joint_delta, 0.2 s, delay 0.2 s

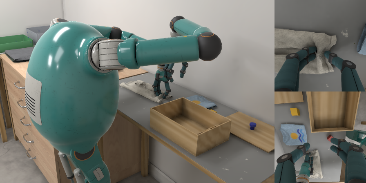R joints 87 68 -64 120 99 -93 -109, 378 -191 206, 1 -1 -100, -100 -1 -1, 55, tips 0 -37 146, 12 35 146, -12 35 146. L joints 83 26 -79 79 -99 80 -17, 469 2 20, 1 0 -100, 5 -100 0, 22, tips 0 19 145, 12 -18 147, -12 -20 146. Torso joints 487. Base. Camera -517 -1110 677, 54 74 -40, 81 -59 1

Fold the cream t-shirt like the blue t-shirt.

R501500500500500500500501t500500500i500500500m500500500 L497509499508499499499486t500493500i500509500m500507501 B500500500
